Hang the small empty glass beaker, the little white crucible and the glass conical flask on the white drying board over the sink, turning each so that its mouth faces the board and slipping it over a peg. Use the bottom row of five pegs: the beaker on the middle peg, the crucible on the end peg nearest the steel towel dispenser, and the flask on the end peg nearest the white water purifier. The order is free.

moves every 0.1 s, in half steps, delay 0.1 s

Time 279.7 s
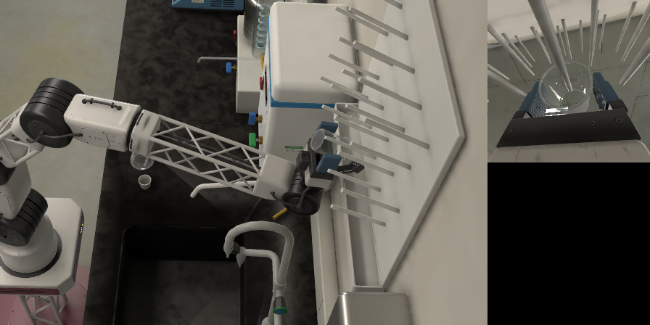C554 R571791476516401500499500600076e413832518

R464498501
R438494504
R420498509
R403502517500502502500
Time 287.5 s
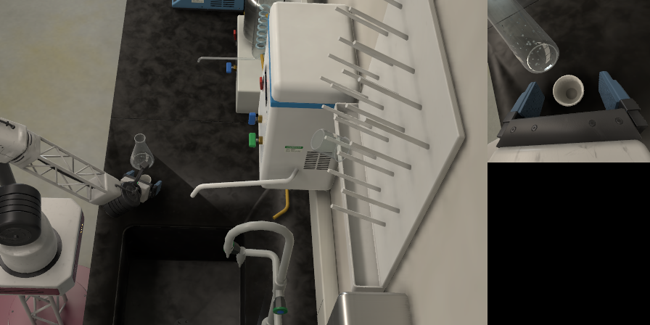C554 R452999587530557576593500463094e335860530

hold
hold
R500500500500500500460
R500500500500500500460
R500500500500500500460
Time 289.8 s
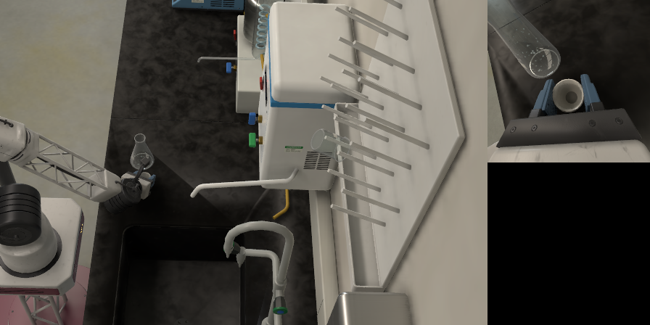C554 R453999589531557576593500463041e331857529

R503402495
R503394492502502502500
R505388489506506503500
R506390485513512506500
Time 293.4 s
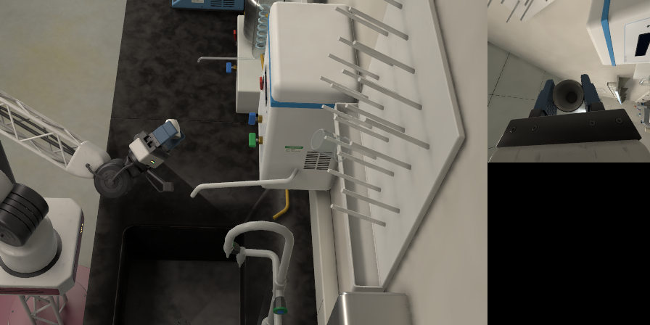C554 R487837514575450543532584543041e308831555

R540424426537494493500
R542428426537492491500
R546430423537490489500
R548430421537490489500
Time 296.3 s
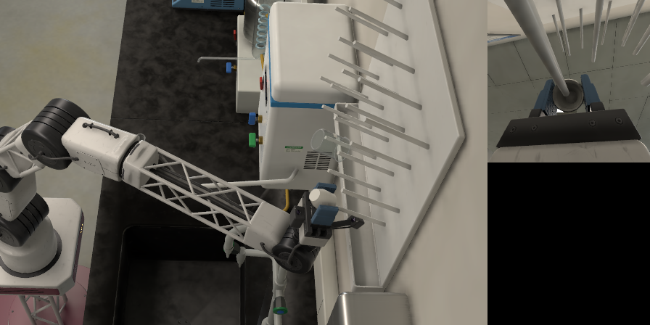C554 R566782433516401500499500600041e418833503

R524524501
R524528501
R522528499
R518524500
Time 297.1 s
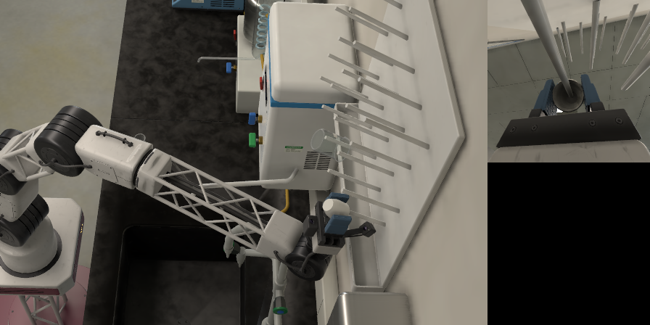C554 R573790433516401500499500600041e424837501

R500500500500500500527
hold
hold
hold
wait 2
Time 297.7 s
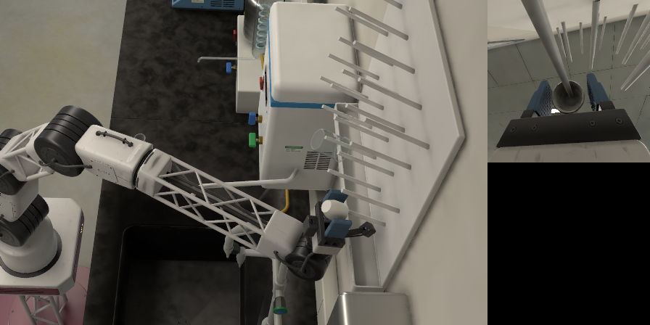C554 R573790433516401500499500600068e424837501

hold
hold
R484500502500500500526
R464498503
R439496508
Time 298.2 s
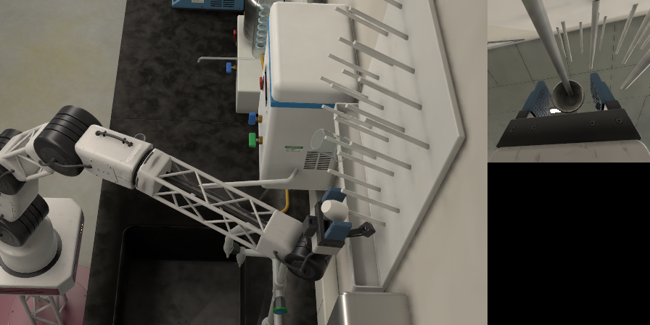C554 R572790433516401500499500600068e423836501

R422500517
R407502531500498502500
R403506542500496502500
R402510552501490504500
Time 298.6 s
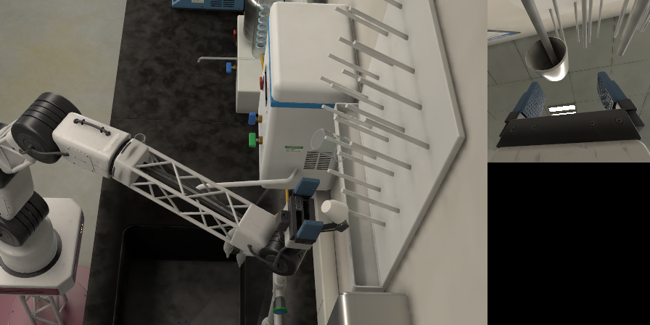C554 R553790438517402500498500600094e403828510

R409516557503484508500
R414518562506476511500
R422524563506470515500
R426526565506466517500
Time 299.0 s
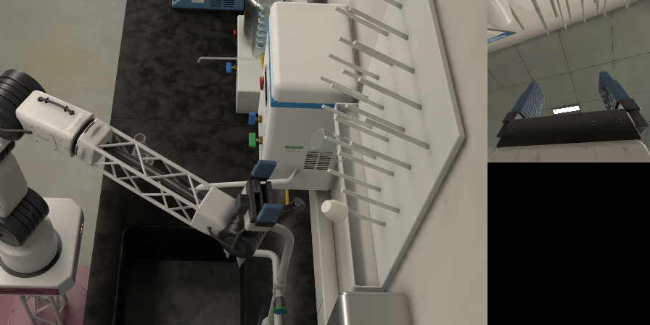C554 R536793449523403500487497599094e386824519

R430526566508466517500
R435530568508468517500
R437534569511468519500
R439536569511468519500
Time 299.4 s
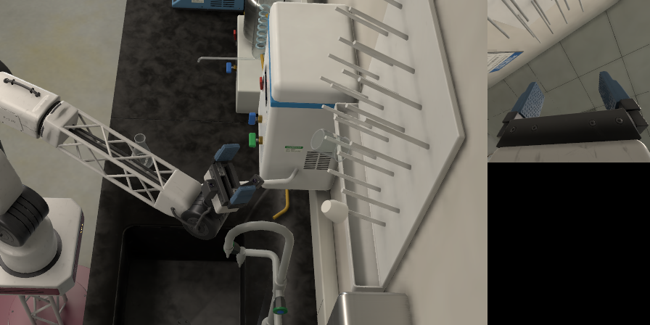C554 R520800464536407501462487591094e360822532

R441536571513468518500
R443538570513468518500
R443540572515470518500
R445544572515470518500
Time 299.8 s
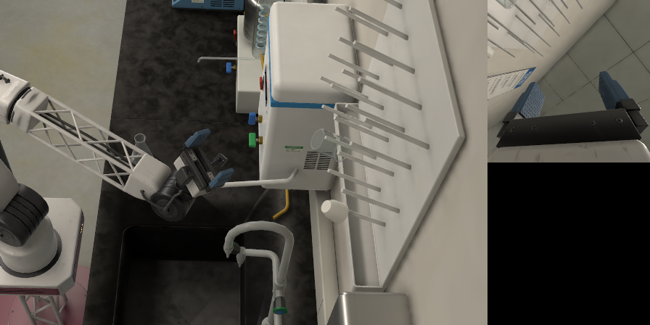C554 R508807478547412502446474580094e345822539

R447546572515470518500
R449548572517470518500
R449548572519472518500
R452550573519472520500
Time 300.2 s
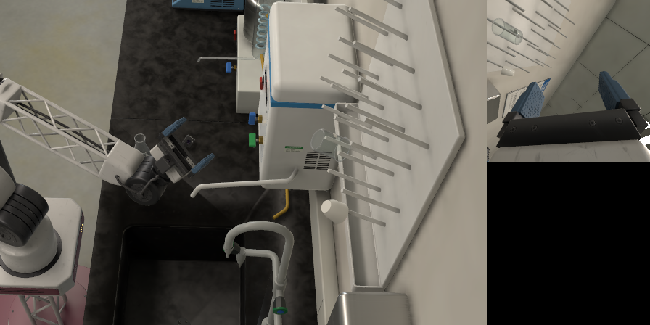C554 R497817493557418504435457563094e326825546

R453552571519472520500
R453554571519474520500
R453556573521474519500
R455558571521474519500
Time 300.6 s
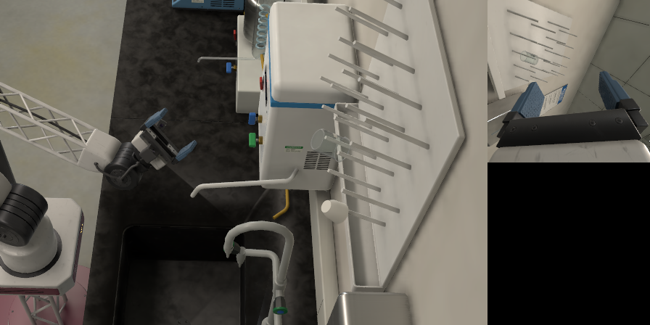C554 R487828508568426505432440542094e307830549

R457560570521476519500
R457562570523476519500
R457562570523476519500
R459562568525478521500
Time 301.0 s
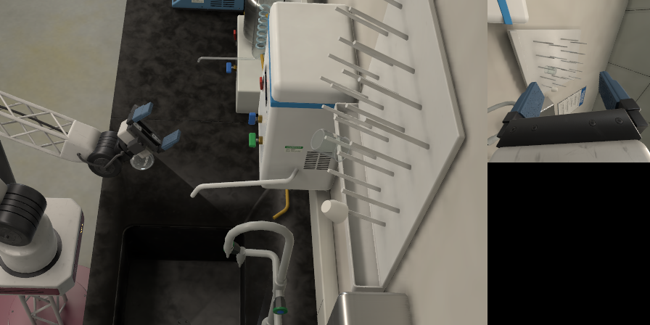C554 R477841523576436506436426519094e289836545

R459564568525478521500
R461568568525478521500
R463570568525480521500
R463568566525482521500
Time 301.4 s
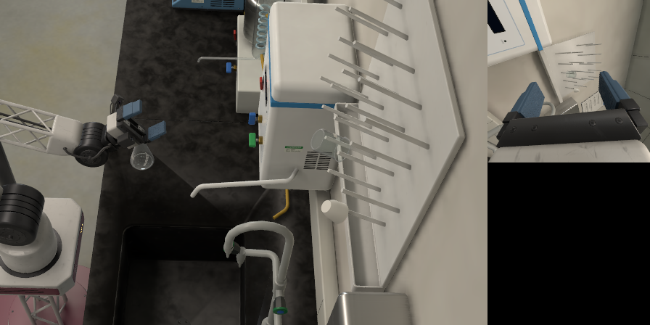C554 R467857539585447508448415491094e273843530

R464568563525482521500
R466566559525484519500
R469566557525486519500
R469564555525486519500e503524405
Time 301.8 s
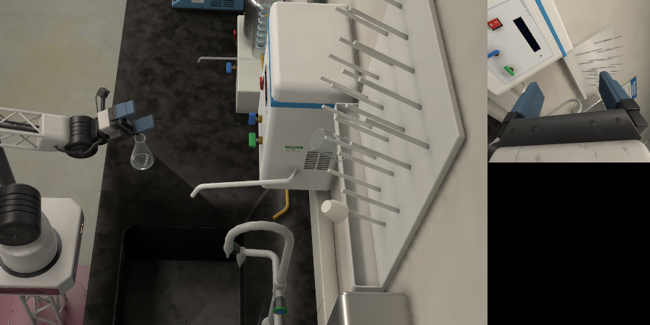C554 R461870551590457510461412472094e269847516

R469564555525488517500e511532404
R471566552525488517500
R473566550525490519500e534520411
R473566550525490519500e541522414
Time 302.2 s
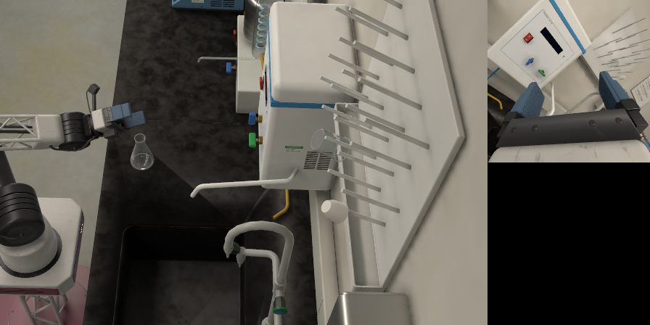C554 R454884562594467511475415453094e272852496

R475568550525490519500e554512422
R474568548525492519500
R474570548525492519500e570500438
R473574550527492519500e573514444
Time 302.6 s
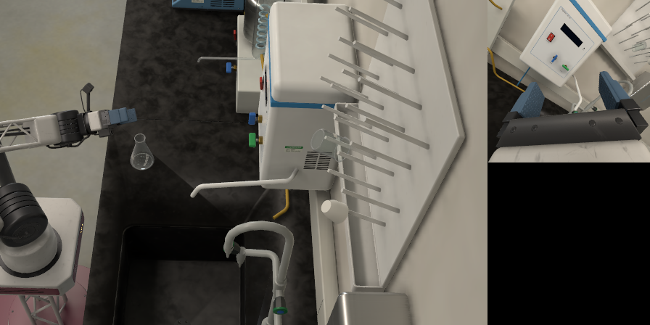C554 R448898573597478512490424436094e283854479

R473580550529494520500e581508455
R473584550529494520500
R473588550529494522500
R473590550531496522500
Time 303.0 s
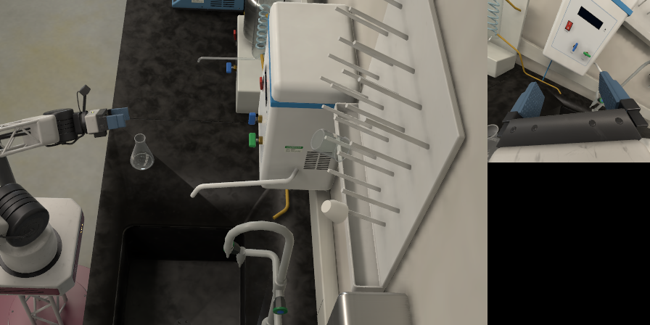C554 R442915583599489513503438422094e301854469

R472590548531498522500
R472594546532498524500
R474596544532500524500
R475596540531500522500
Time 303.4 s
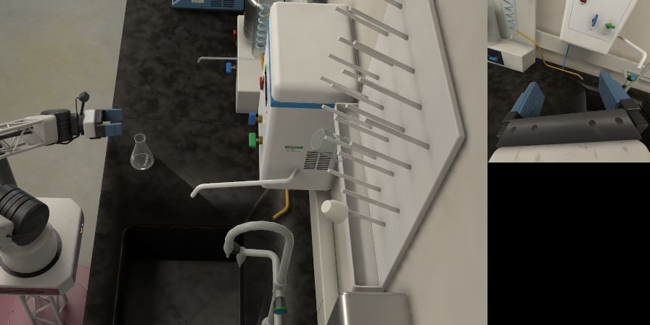C554 R436934594599503514514459410094e320851471

R477598537531502522500
R477600536530502524500
R476600534527502522500
R478602527525504519500
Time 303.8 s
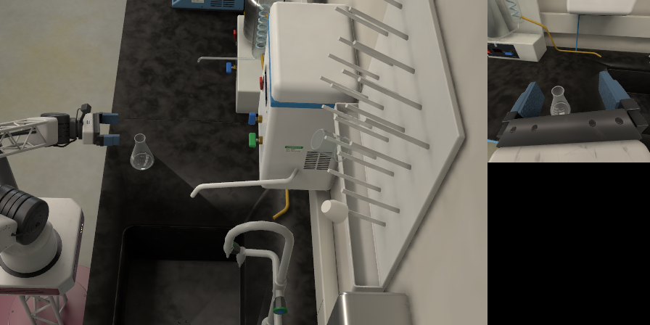C554 R431955602598516514517484403094e334850482

R481598523518504516500
R484588518512502511500
R488576514
R491564507
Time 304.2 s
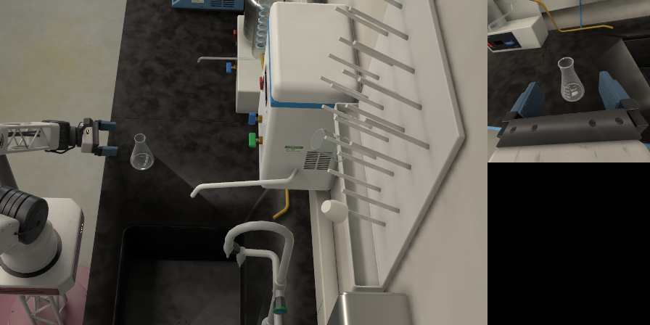C554 R427975607596524515515499401094e343853495

R494550503
R496534503
R496524503
hold
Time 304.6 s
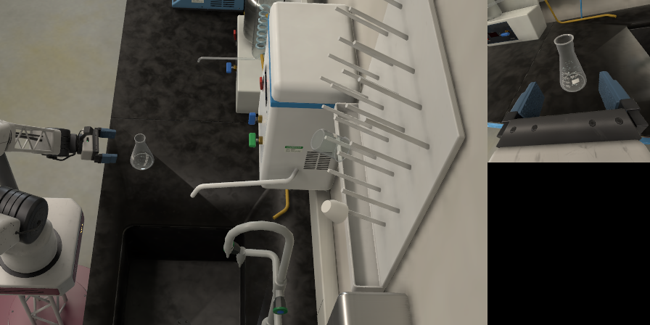C554 R426986608596524515515500401094e347855504

hold
hold
R510506501
R523514503
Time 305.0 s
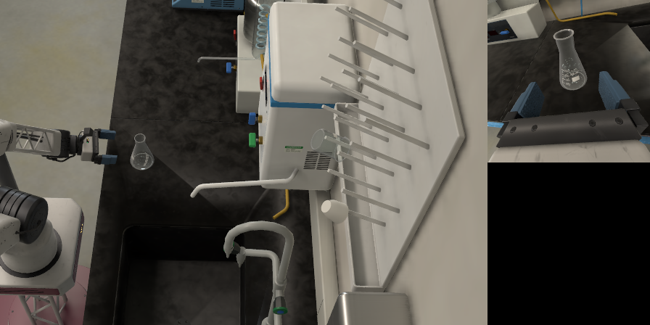C554 R425988608596524515515500401094e347855505

R537524505
R547528506502500502500
R557536506
R566536509
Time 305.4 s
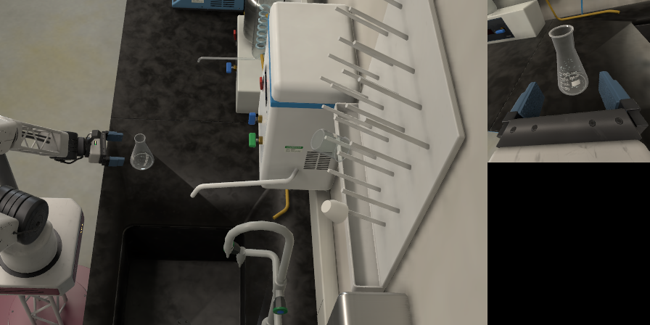C554 R432992609596525515515500401094e347857512

R562534508
R551526507
R537520505
R527514502
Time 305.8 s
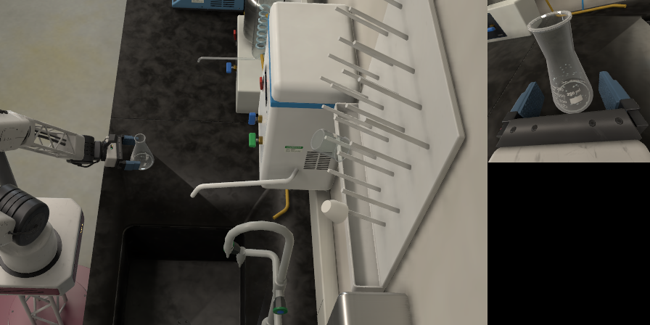C554 R446999611596525515515501401094e350862524

R514506502
R504502501
hold
R498500500500500500460
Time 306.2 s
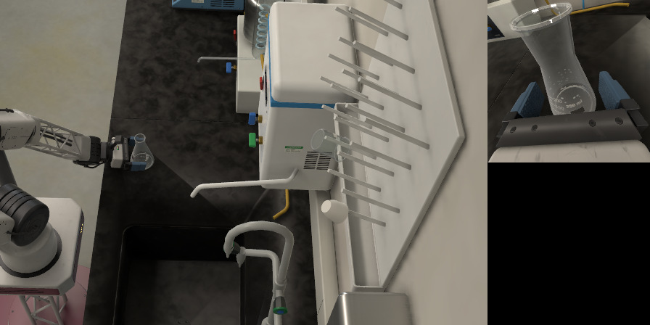C554 R449999611596525515515501401094e350863525

R500500500500500500460
R500500500500500500460
R500500500500500500460
R500500500500500500460
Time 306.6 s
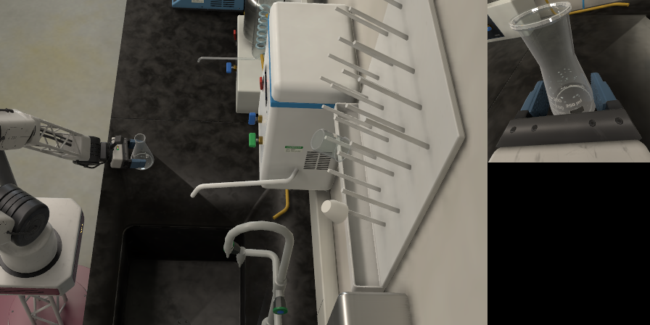C554 R449999611596525515515501401068e350863525

R500500500500500500490
R500500500500500500490
R500500500500500500490
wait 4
R500484500
R500462500
R500436500
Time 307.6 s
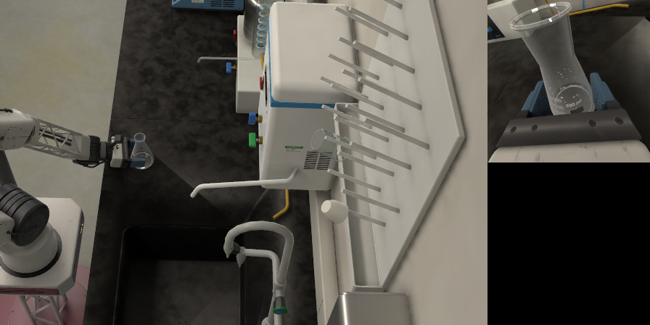C554 R449999611596525515515501401068e350862524

R502416500
R502400498498500498500
R503390495495500497500
R505386491489498491500
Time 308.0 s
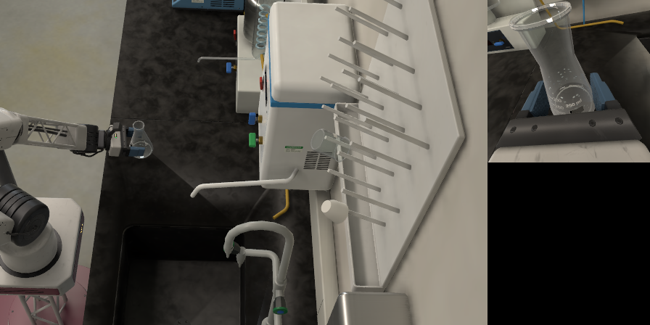C554 R449980611596525515516499401068e343856514

R507386489480496485500
R508394487473496479500
R509400489471498478500
R508406487470498476500
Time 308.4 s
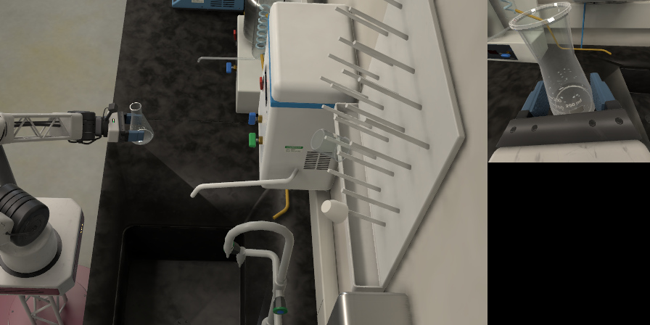C554 R450957609598516515517482403068e335850502

R510406484470498476500
R510406483468500476500
R510408483468502476500
R511410480469502478500
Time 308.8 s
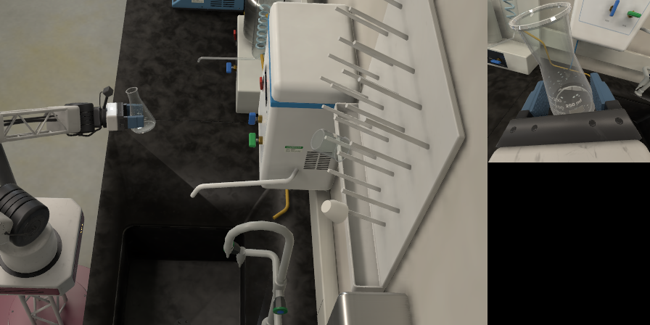C554 R452935605599501513512455411068e327847493

R513408478469502478500
R513408478468504476500
R513410478468506476500
R515412476469506478500
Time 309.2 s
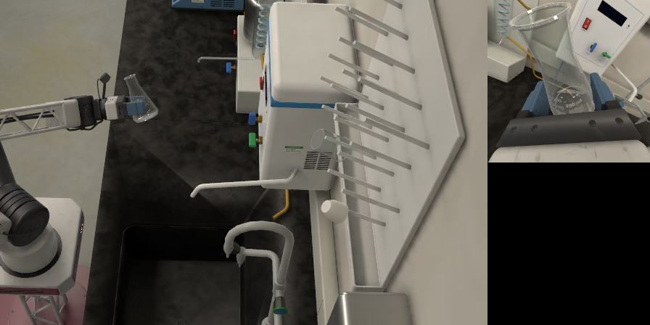C554 R455918601599489512502437422068e321846490

R515410474469508478500
R514412472469508478500
R516412472471510478500
R516412472471510478500
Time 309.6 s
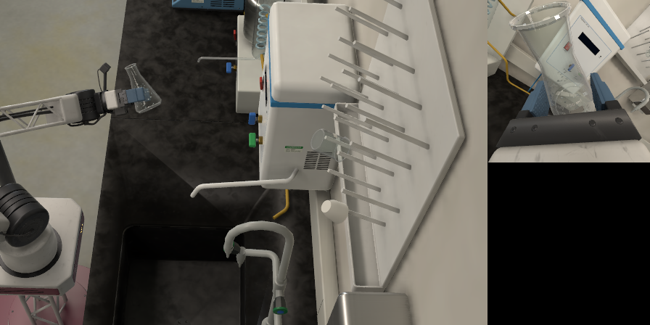C554 R458899595597476511487421439068e312846487

R518414471471512478500
R518414469471514478500
R518416467471514478500
R520416467471514480500
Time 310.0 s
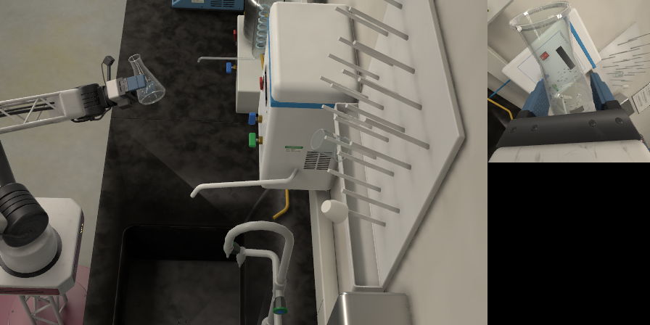C554 R462881589592463509469414460068e305845489

R520416467471516480500
R521418465471518480500
R521418465473518479500
R523420464473518479500
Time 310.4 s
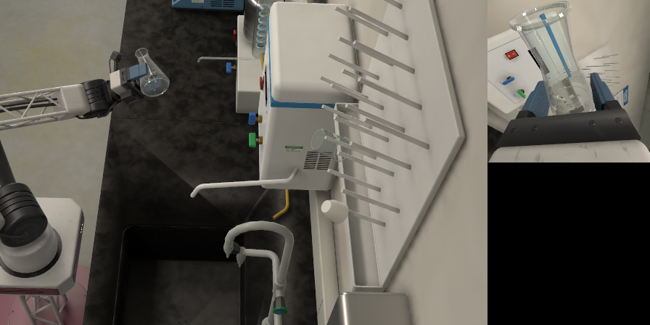C554 R466863582587451507453413483068e298845494

R523422463473520479500
R525420460475522479500
R525422462475522479500
R527424462475522479500
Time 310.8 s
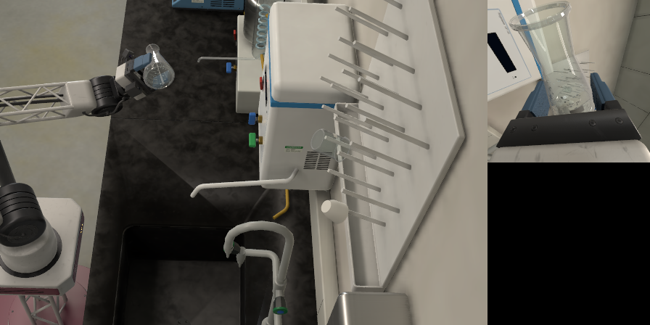C554 R472846574580440505440421508068e294843503

R529424460475522481500
R529426458477524481500
R529426458477526481500
R532430457479526481500
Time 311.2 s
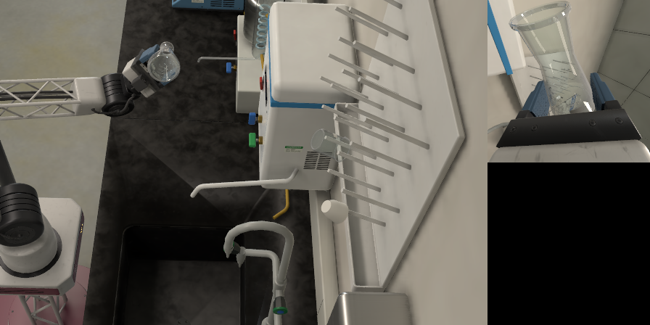C554 R478830565571430505433433532068e295840513

R532430457479526481500
R534432457479526481500
R534430455481528480500
R538434454481528480500
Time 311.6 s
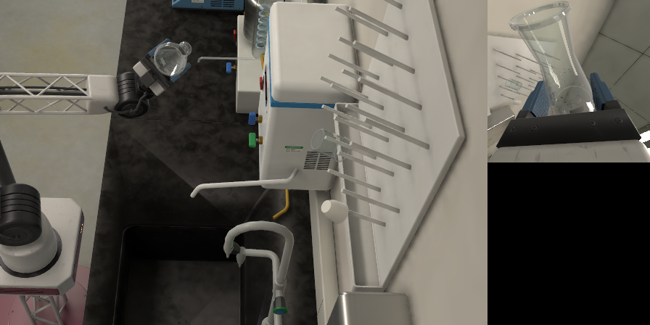C554 R485815556561421503433450555068e301836522

R538436454481530480500
R542440454483530482500
R544440454485530482500
R544442454485530482500
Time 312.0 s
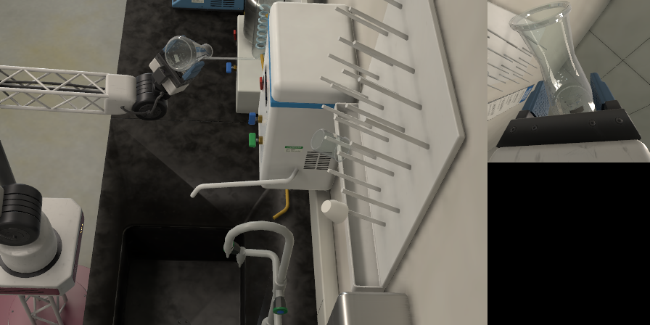C554 R495800545549413502443469576068e315831530

R546444453485532482500
R550448453487532482500
R554450452487532482500
R556454454489532481500
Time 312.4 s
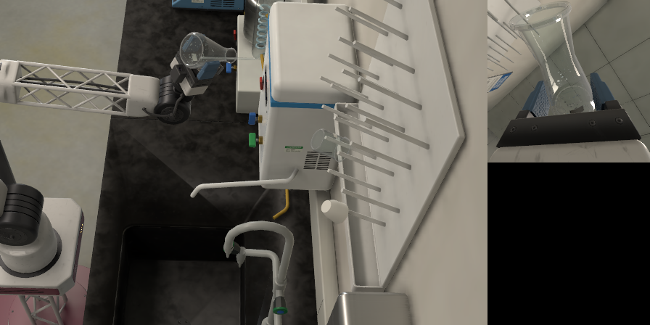C554 R505789535537407501459485590068e331828534

R558458454489532481500
R562464455492534483500
R567466459492534483500
R575472459494532483500
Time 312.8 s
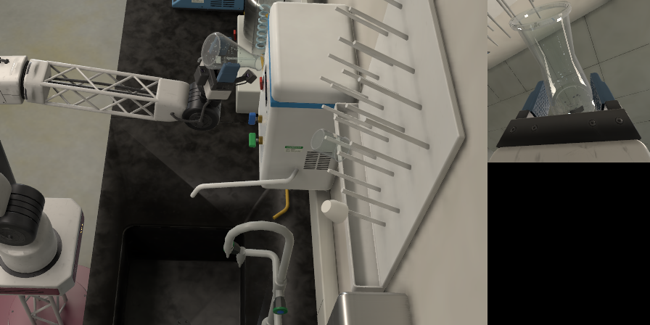C554 R517781526526404500478494597068e345826535

R583478460494530485500
R588486468496524488500
R586494478497514492500
R569500489499506496500
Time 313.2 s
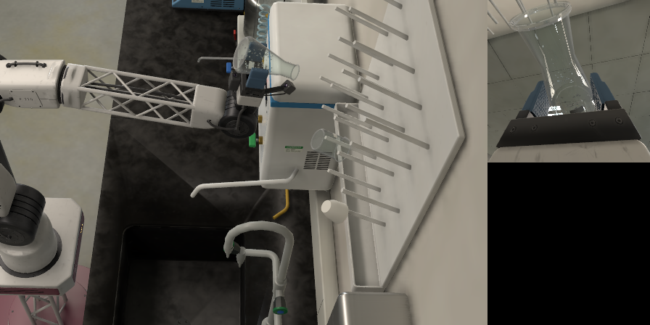C554 R534777519516401500498500600068e368825533

R548502495
R524500499
hold
hold
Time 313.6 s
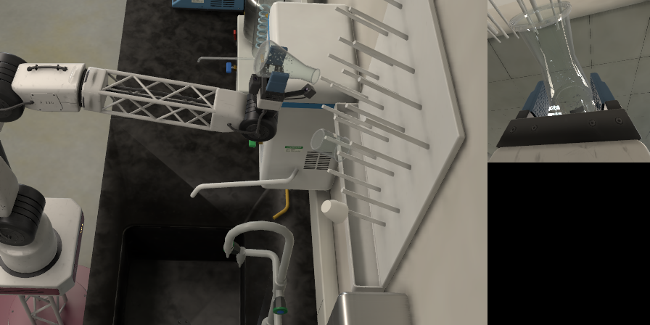C554 R543777518515401500499500600068e380826532

hold
R506504501
R514508500
R524514501
R530516500498502502500
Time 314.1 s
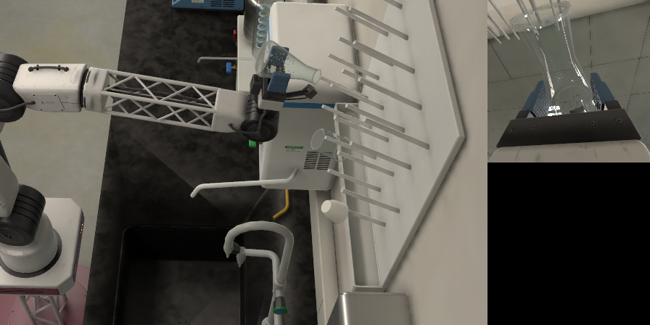C554 R545778518515401500499500600068e381826532

R538522501
R542524500500500500500
R546526500
R544526500
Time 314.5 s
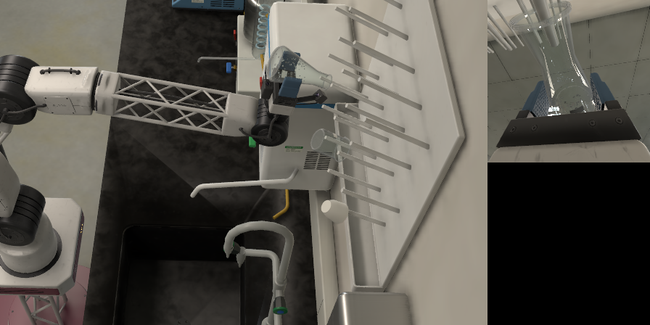C554 R552782518516401500500500600068e388828531

R542524500
R546528500
R544524500
R542526500
